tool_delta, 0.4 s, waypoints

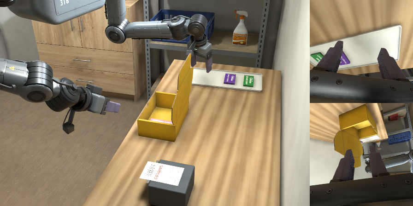R -147 555 901, 46 58 67, -83 1 56, 33. L 188 667 1402, 14 97 22, -75 -4 67, 72. Base. Camera 784, -1 52 85, 100 2 0

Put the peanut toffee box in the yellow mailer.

R500500500500500500500 L392418534492507445500 B500500500
